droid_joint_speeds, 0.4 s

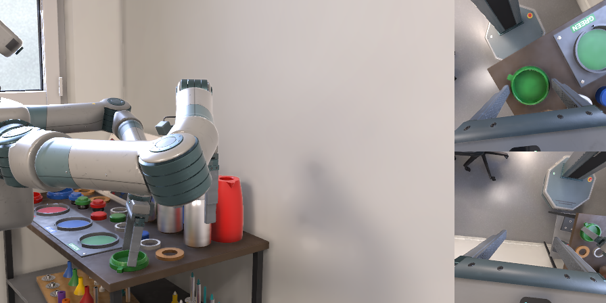R joints 105 76 -82 132 -72 104 -122, 397 -391 259, 0 0 -100, 0 100 0, 128. L joints 92 9 -109 113 95 -73 83, 408 -29 32, -17 6 -98, 32 95 0, 115. Torso joints 633. Base. Camera -243 -1421 626, 57 80 -19, 82 -58 2

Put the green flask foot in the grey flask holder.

[0.00, 0.00, 0.00, 0.00, 0.00, 0.00, 0.00, 0.00, 0.00, 0.00, 0.00, 0.00, 0.00, 0.00, 0.00, 0.41, 0.000, 0.000, 0.000, 0.000]
